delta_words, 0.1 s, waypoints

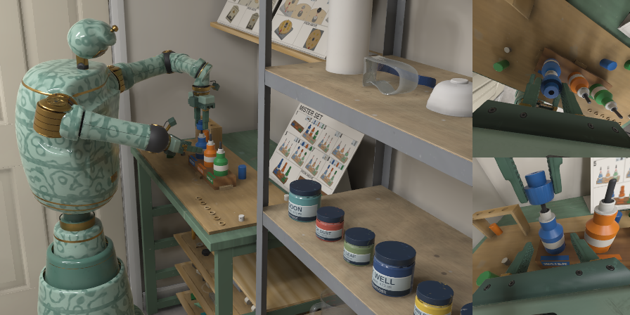R -164 773 2206, 78 34 52, 55 0 -83, 74. L -132 690 2223, -1 100 0, 62 0 -78, 38. Base. Camera 873, 0 35 94, 100 0 0

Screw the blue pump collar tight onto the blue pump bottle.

R right 25 down 10 away 15 tipaway 0 L down 18 tipaway 0 close 8 B500500499
